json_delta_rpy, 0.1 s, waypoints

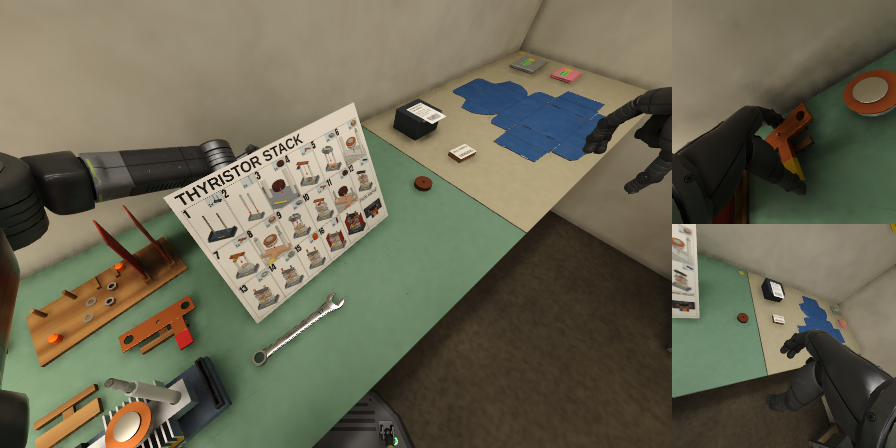R 409 -403 314, 0 0 -100, 100 0 0, 70, tips 15 4 124, 24 89 125, 7 89 125, -10 40 66, -22 39 59. L 585 329 27, -10 11 -99, -60 -80 -3, 96, tips 15 11 124, 24 -100 125, 7 -100 126, -10 -40 59, -21 -40 54. Base. Head 0 48. Camera 106 -1 560, 61 0 -79, 0 -100 0

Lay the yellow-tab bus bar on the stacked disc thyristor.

{"right": {"position": {"x": -1.4, "y": -0.1, "z": 0.4}, "rotation": {"roll": -0.1, "pitch": 0.2, "yaw": 0.0}, "thumb": {"thumb_x": -0.4, "thumb_y": -1.1, "thumb_z": 0.0}, "index": {"index_x": 0.0, "index_y": 0.2, "index_z": 0.0}, "middle": {"middle_x": 0.0, "middle_y": -0.2, "middle_z": 0.0}, "ring": {"ring_x": 0.0, "ring_y": 0.0, "ring_z": 0.1}, "little": {"little_x": 0.2, "little_y": 0.0, "little_z": 0.1}}, "left": {"position": {"x": -6.0, "y": -4.0, "z": 34.0}, "rotation": {"roll": 0.0, "pitch": -0.4, "yaw": -0.2}, "grip": 0.85, "thumb": {"thumb_x": 0.9, "thumb_y": -32.9, "thumb_z": 3.9}, "index": {"index_x": -1.2, "index_y": 17.7, "index_z": 2.2}, "middle": {"middle_x": -0.5, "middle_y": 16.4, "middle_z": 0.0}, "ring": {"ring_x": -0.1, "ring_y": -0.6, "ring_z": -1.8}, "little": {"little_x": 0.2, "little_y": -0.5, "little_z": -1.1}}, "base": {"forward": 0.2, "left": 0.3, "turn_left": -0.1}, "head": {"pan": 0.1, "tilt": 0.0}}
